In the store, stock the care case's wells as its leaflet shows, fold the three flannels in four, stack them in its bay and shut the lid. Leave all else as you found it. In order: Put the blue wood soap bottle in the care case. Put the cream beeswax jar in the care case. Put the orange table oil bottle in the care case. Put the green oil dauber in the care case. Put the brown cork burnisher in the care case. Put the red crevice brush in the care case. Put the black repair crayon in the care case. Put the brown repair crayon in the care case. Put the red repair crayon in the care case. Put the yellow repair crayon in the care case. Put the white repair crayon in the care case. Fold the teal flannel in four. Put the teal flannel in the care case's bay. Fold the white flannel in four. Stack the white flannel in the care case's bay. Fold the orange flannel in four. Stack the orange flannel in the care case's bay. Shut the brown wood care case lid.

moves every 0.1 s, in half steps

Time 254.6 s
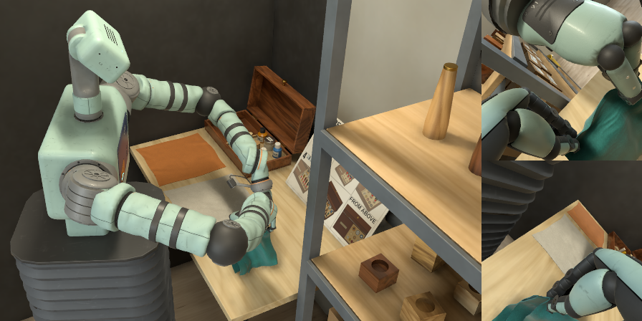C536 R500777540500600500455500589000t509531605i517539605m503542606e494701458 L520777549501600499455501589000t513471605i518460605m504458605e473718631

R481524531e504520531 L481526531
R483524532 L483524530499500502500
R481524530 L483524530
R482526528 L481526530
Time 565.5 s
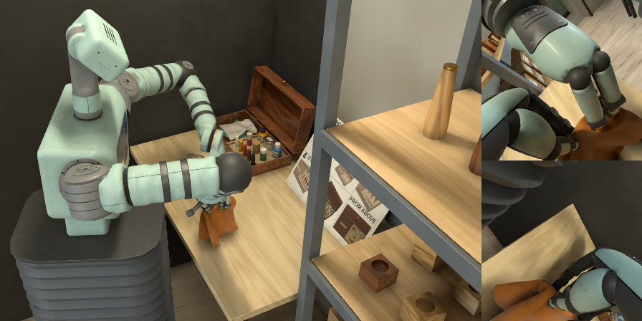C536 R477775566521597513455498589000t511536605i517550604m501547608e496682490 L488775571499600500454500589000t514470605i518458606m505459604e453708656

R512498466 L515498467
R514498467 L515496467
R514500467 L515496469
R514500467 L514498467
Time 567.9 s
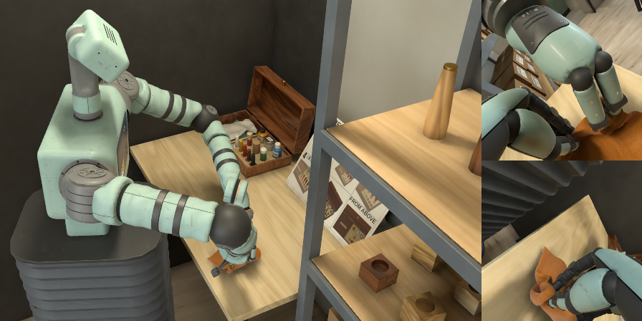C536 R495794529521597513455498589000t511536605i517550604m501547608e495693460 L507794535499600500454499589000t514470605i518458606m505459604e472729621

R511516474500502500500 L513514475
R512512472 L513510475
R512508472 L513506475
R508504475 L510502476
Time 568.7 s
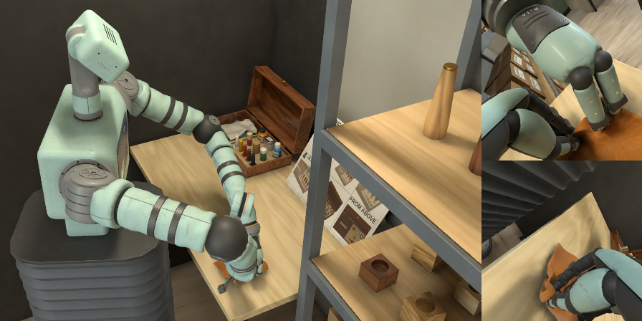C536 R500798520521597513455498589000t511536605i517550604m501547608e494696455 L511798526499600500454499589000t514470605i518458606m505459604e474731610

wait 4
Rt504518491i500492497m503491494
Rt502498498i500503500m502504497
Rt501484500i500510501m501513498
Rt501481500i500512501m502514498
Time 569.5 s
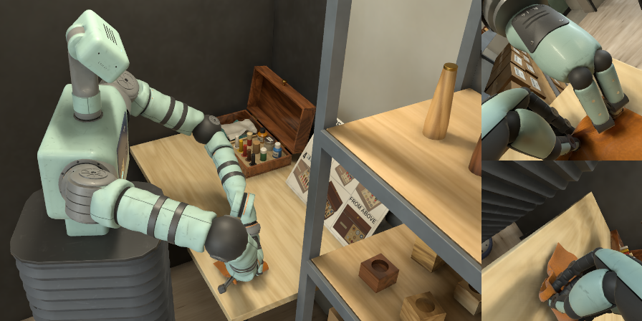C536 R500798520521597513455498589005t512533604i518552604m502551605e494696455 L511798526500600500454499589000t514470605i518458606m505459604e474731610

Rt501481500
Rt500491500i500504501m501505500
Rt500498500m500501500
hold
Ri500499500
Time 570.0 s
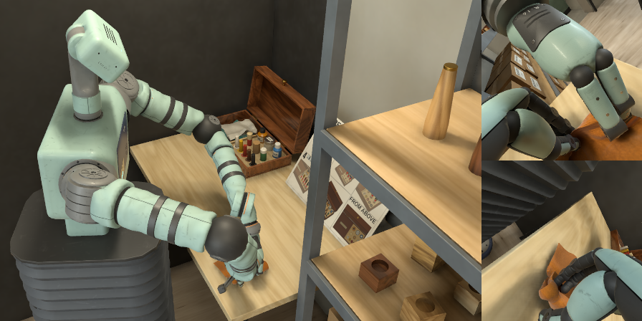C536 R500798520521597513455498589031t513518604i518561606m503561605e494696455 L511798526499600500454499589000t514470605i518458606m505459604e474730611

hold
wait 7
R495486496
R490472492
R487462489497502501500
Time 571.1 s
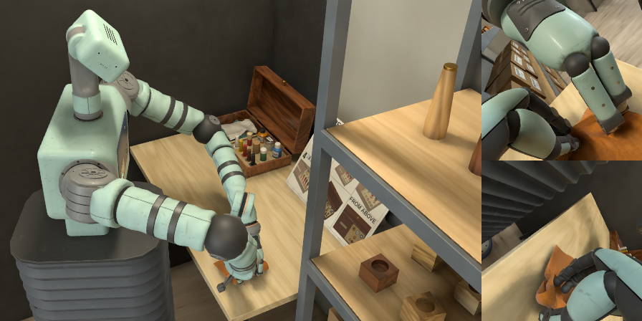C536 R499795519521597513455498589030t513518604i518560606m503561605e493693453 L511798526499600500454499589000t514470605i518458605m505459604e474730611

R484456484497504501500
R484454480499512504500
R484454473498522506500
R483456469496526507500
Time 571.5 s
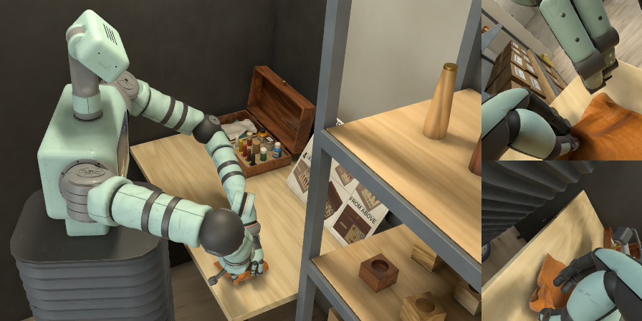C536 R496786514520598509464498593030t513518604i518560606m503561605e491684447 L511798526499600500454499589000t514470605i518458605m505459604e474730611

R483458469496528507500
R486460472497528508500
R486462472497528508500
R489464475497528508500
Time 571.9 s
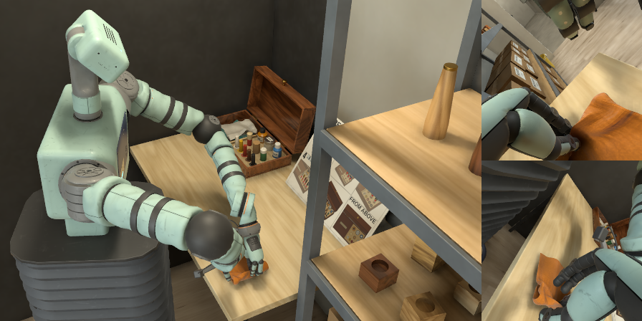C536 R493778507516599503485499599030t513518604i518560606m503561605e486677438 L511798526499600500454499589000t514470605i518458605m505459604e474730611

R490470480497530508500
R493476483499530508500
R496478486500528506500
R498482489500526506500
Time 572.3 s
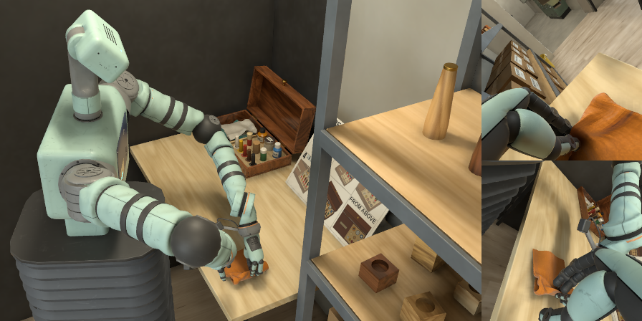C536 R492772503510599499508500600030t513518604i518560606m503561605e480675431 L511798526499600500454499589000t514470605i518458605m505459604e474730611

R497486490501522504500
R496488492501516504500
R498490495499512502500
R499494497
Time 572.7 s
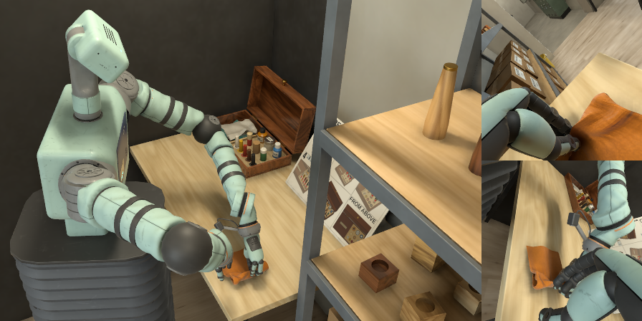C536 R491770501507600498522500598030t513518604i518560606m503561605e477675427 L511798526499600500454499589000t514470605i518458605m505459604e474730611

R500496500500502500500
hold
hold
L502496501500492500500
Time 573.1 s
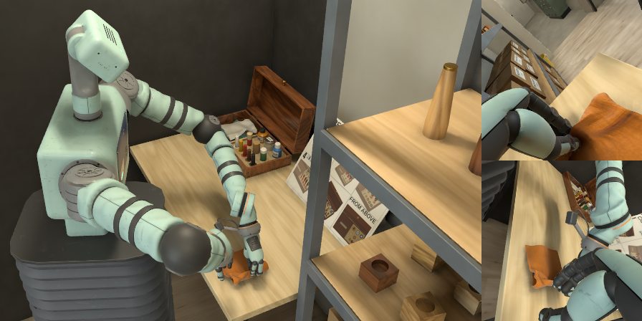C536 R491770500507600498523500597030t513518604i518560606m503561605e477675427 L511798526499600500454499589000t514470605i518458605m505459604e474730611

L508496503500484500500
L511496504500476500500
L514494503501472498500
L516494501499470497500
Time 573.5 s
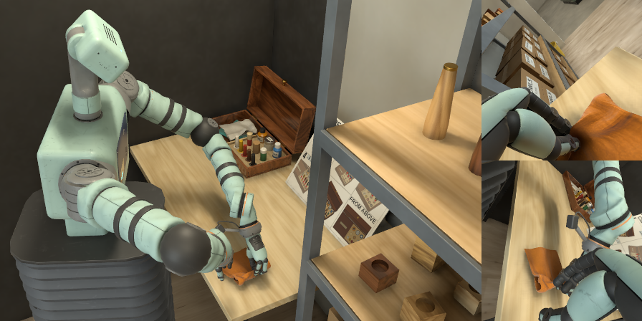C536 R491770500507600498523500597030t513518604i518560606m503561605e477675427 L514798526499600501440499580000t514470605i518458605m505459604e473733610

L518494502499468497500
L517496506500466500500
L516496508500466500500
L516496508499466497500
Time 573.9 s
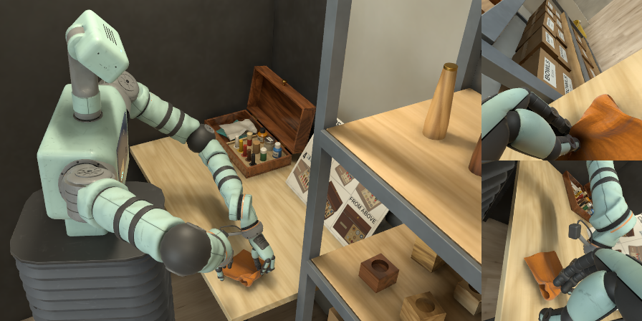C536 R491770500507600498523500597030t513518604i518560606m503561605e477675427 L518798527499600500422499563000t514470605i518458605m505459604e470738607

L518496510499466496500e492514487
L517496512501466498500
L517496512501466498500
L515496511499468497500
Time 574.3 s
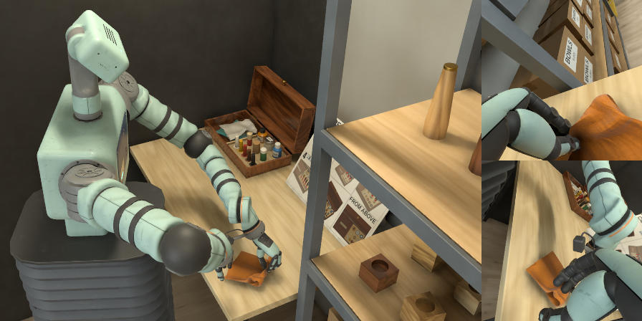C536 R491770500507600498523500597030t513518604i518560606m503561605e477675427 L523797529501600500408501540000t514470605i518458605m506459604e467741604

L516496514499468497500
L516498516501466496500
L515498518501466496500
L514496520499466497500
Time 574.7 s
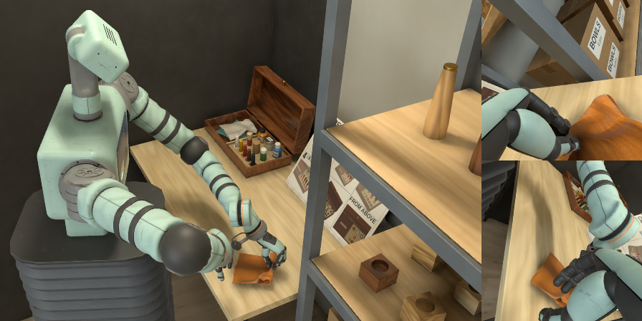C536 R491770500507600498523500597030t513518604i518560606m503561605e477675427 L527797532503600500401503516000t513470605i518458605m506459604e465744600

L514496520499468497500
L512498521501468498500
L512498525501466498500e498504480
L512496525501466498500e499502483
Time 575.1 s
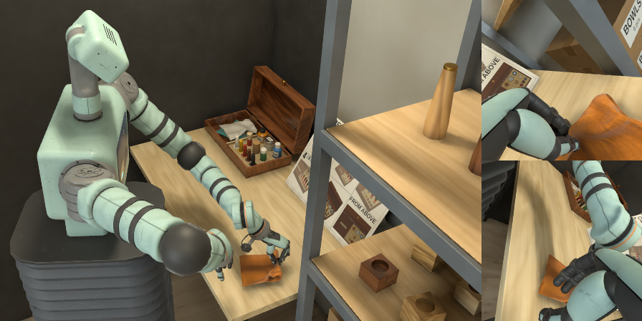C536 R491770500507600498523500597030t513518604i518560606m503561605e477675427 L530797537503600500401504490000t513470605i518458605m506458604e463746596

L512496527501466498500e498502480
L512496527501468498500
L509496529501468498500
L508498532501466498500
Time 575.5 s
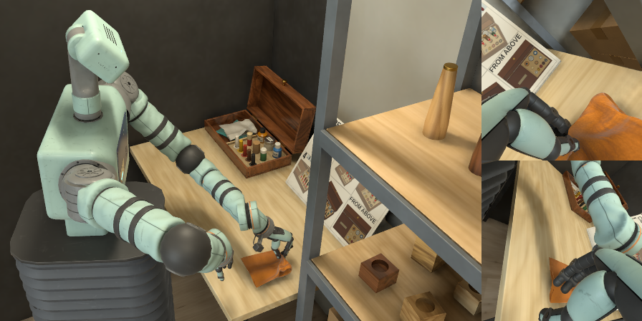C536 R491770500507600498523500597030t513518604i518560606m503561605e477675427 L533797543504600501406504465000t513470605i518458605m506458604e462747593

L507498534501466498500
L504498537501466498500
L502496537503468499500
L498496542503468499500
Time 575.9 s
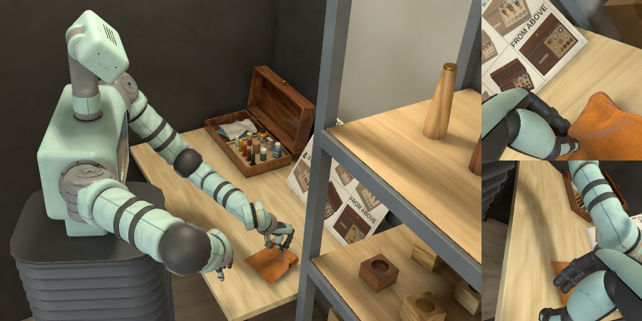C536 R491770500507600498523500597030t513518604i518560606m503561605e477675427 L535797551504600503418505443000t513470605i518459605m506458604e461748589

L493496544501466498500
L492498548501466498500e494504498
L491498550503466499500e496504501
L488496553503466499500e491506501
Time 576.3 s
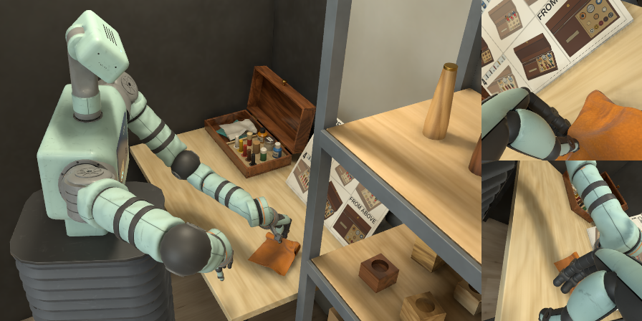C536 R491770500507600498523500597030t513518604i518560606m503561605e477675427 L534797561504600505436506424000t513470605i518459605m506458605e459749589

L483498556502468501500
L479498556500470500500
L474498557501472498500
L472496556503476499500
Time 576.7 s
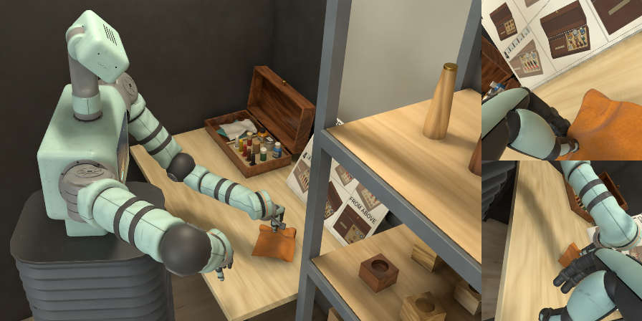C536 R491770500507600498523500597030t513518604i518560606m503561605e477675427 L530797573503600506455507411000t512470605i518459605m506458605e454753591

L469496555502480501500
L467498554500482500500
L467498554500482500500e474516521
L467498554502480501500e476514519
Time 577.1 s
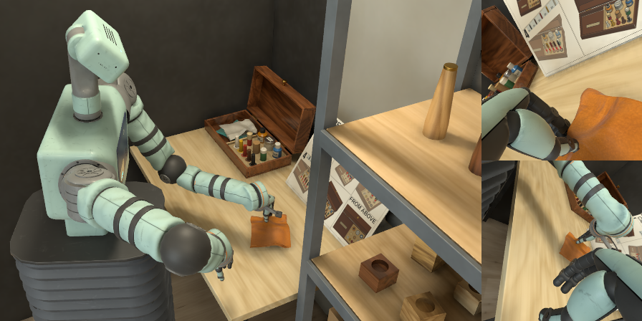C536 R491770500507600498523500597030t513518604i518560606m503561605e477675427 L523797585502600506469507405000t512470605i518459605m506458605e447757594

L467498554502480501500e474512514
L467498554500482500500
L465498554500484500500
L464498551502486501500
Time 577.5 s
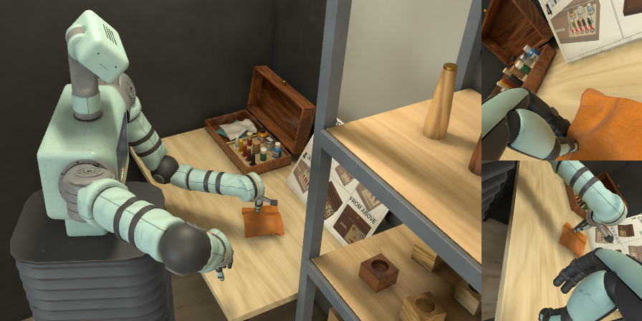C536 R491770500507600498523500597030t513518604i518560606m503561605e477675427 L515797597502600506482507402000t512470605i518459605m506458605e440760598

L462496550502486501500
L462498550500488500500
L460498550500490500500e469510523
L458498549500490500500e468508525
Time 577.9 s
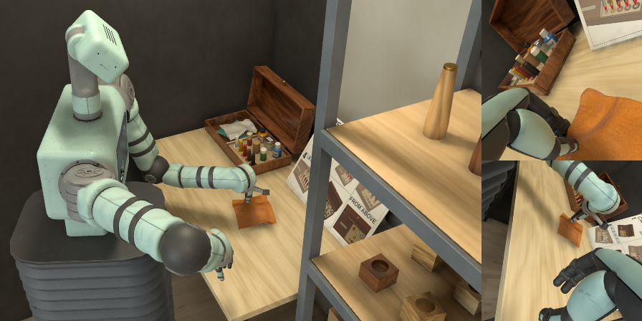C536 R491770500507600498523500597030t513518604i518560606m503561605e477675427 L507797608501600507491507401000t512470605i518459605m506458605e433763602

L460498548500490500500
L460498548502490501500
L459498547502490501500
L459498547500492500500
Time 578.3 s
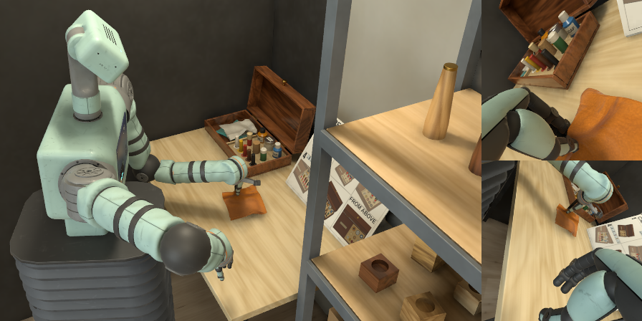C536 R491770501507600498523500597030t513518604i518560606m503561605e477675427 L498797618500600507499507400000t512470605i518459605m506457605e425764606

L459498547500492500500
L459498547500492500500e468500527
L458498549500494500500e466498533
L457498547502494501500e463498528
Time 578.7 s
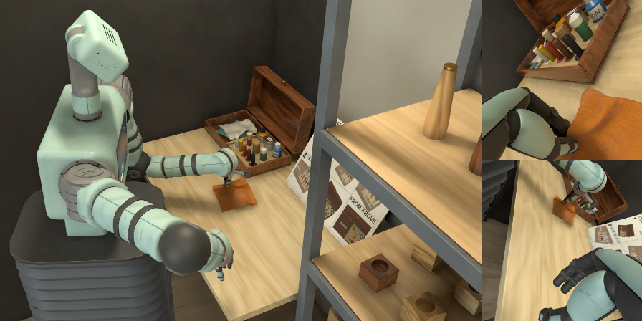C536 R491770501507600498523500597030t513518604i518560606m503561605e477675427 L489797629500600507504507400000t512470605i518459605m506457605e416765611

L457498547
L459498547500496500500
L459498545499494502500
L461498540
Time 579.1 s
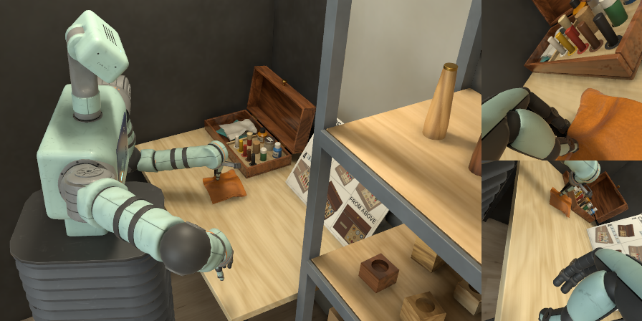C536 R491770501507600498523500597030t513518604i518560606m503561605e477675427 L480797639499600507508507401000t512470605i518459605m506457605e408764617

L467498535500496500500
L473496529e478490522
L480498521
L488498511
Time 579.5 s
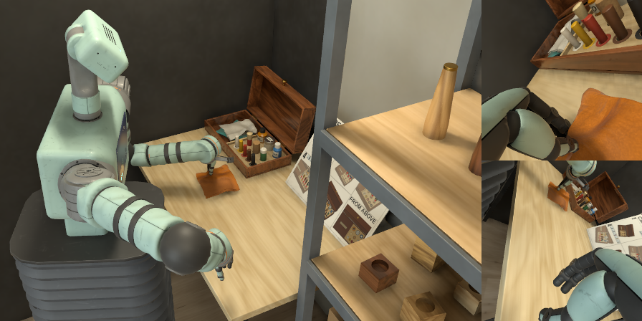C536 R491770501507600498523500597030t513518604i518560606m503561605e477675427 L475797646499600507510507401000t512470605i518459605m506457605e402762621

hold
hold
hold
hold
L493498508
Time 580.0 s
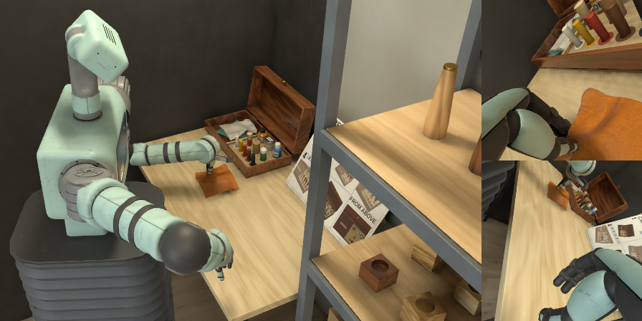C536 R491770501507600498523500597030t513518604i518560606m503561605e477675427 L474797646499600507510507401000t512470605i518459605m506457605e402762621

L484498516
L478496522
L473496529502502501500
L472498533
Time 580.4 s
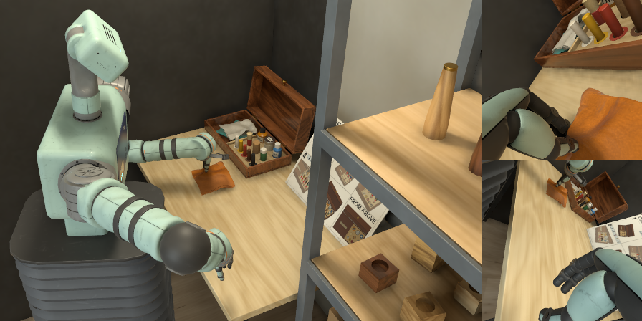C536 R491770501507600498523500597030t513518604i518560606m503561605e477675427 L470797651499600507509507401000t512470605i518459605m506457605e397760625

L470498532503502499500e468480531
L470498532e468476533
L469498534500502500500
L468498533500502500500
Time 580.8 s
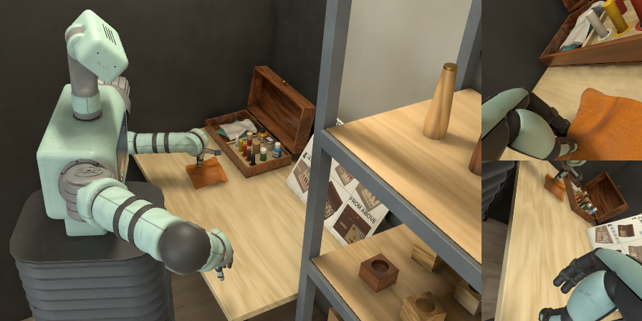C536 R491770501507600498523500597030t513518604i518560606m503561605e477675427 L464797658500600508507508401000t512470605i518459605m506457605e390755631

L468498531502502501500
L472496533502504501500
L473496535500506500500
L473496537500510500500e468460538
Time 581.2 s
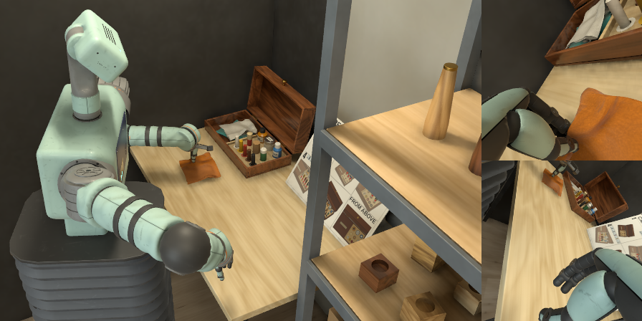C536 R491770501507600498523500597030t513518604i518560606m503561605e477675427 L457797666500600509504509400000t512470605i518459605m506457605e384749637

L474496538503514499500e469454542
L479496537503516499500e471450541
L481496538500520500500e474446538
L480496540500522500500e475444536
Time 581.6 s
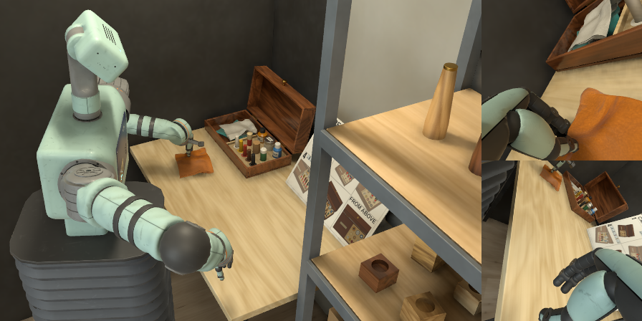C536 R491770501507600498523500597030t513518604i518560606m503561605e477675427 L453797674501600510491510401000t512470605i518459605m506457605e377738646

L482496540503524499500e478444535
L487494538503526499500e483446532
L492492535503526499500e490448528
L497494533503526499500
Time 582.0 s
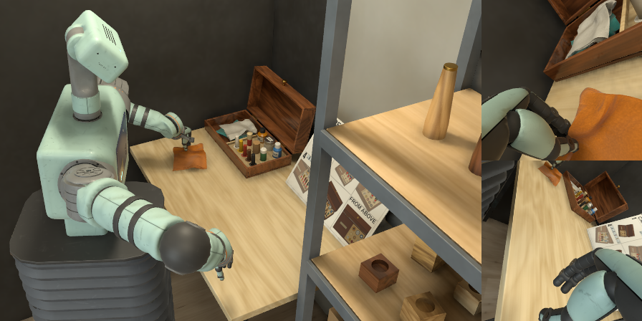C536 R491770501507600498523500597030t513518604i518560606m503561605e477675427 L450797683503599511473511404000t512470605i518459605m506457605e373726653

L502494530503526499500
L505494529503526499500
L510492527501526498500
L511492525503526499500
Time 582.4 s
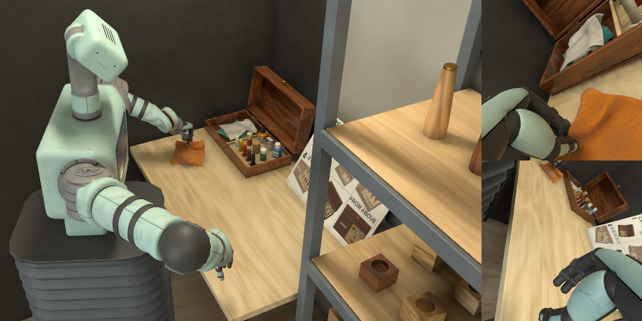C536 R491770501507600498523500597030t513518604i518560606m503561605e477675427 L452796690506599511454513412000t512470605i518459605m506457605e374718658

L512490525503526499500
L516488527503526499500
L519484524503526497500
L524480523503526497500
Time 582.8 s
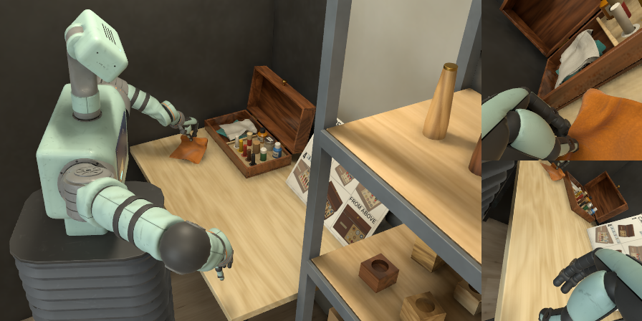C536 R491770501507600498523500597030t513518604i518560606m503561605e477675427 L456794696509599512437515423000t512470605i518459605m506457605e377712661

L526478522503524497500
L530476519504520495500
L532474517504518495500
L531474515503514497500
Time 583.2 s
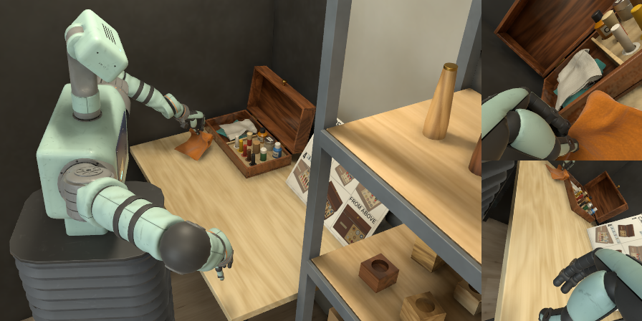C536 R491770501507600498523500597030t513518604i518560606m503561605e477675427 L463790701514598512426518435000t512470605i518459605m506457605e382707664

L531474515504512495500
L531474515504508495500
L533474514504504495500
L533476514504502495500
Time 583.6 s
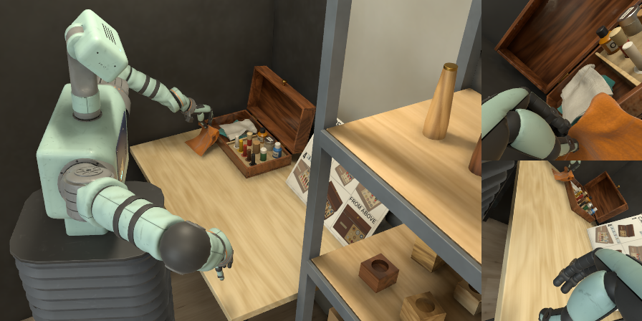C536 R491770501507600498523500597030t513518604i518560606m503561605e477675427 L470785704518597514423522440000t512470605i518459605m506457605e387705666

L535480514504500495500
L535484514e533498509
L537488515503498497500e533502507
L539490515504498495500
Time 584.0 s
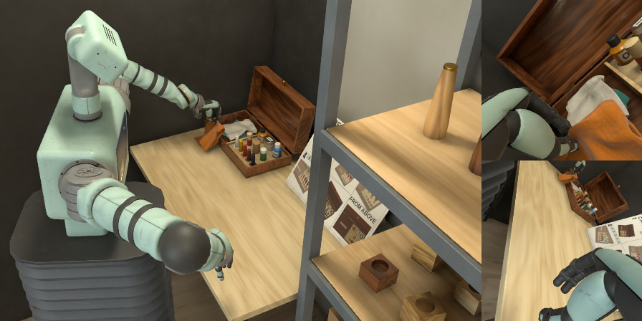C536 R491770501507600498523500597030t513518604i518560606m503561605e477675427 L479782708520597516424526441000t512470605i518459605m506457605e394705668

L537490515503498497500
L532494513503498497500
L528494512503498497500
L522494510
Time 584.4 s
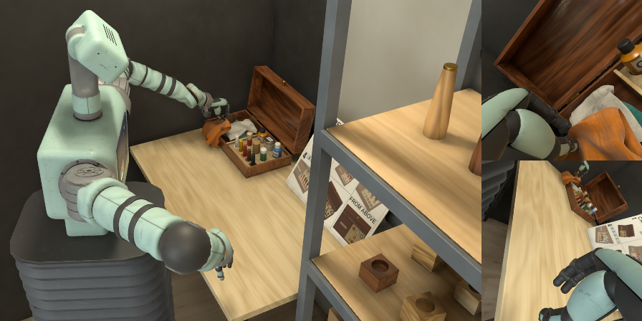C536 R491770501507600498523500597030t513518604i518560606m503561605e477675427 L487782711522596518425529440000t512470605i518459605m506457605e400708668

L515494505
L508494503501498498500
hold
hold
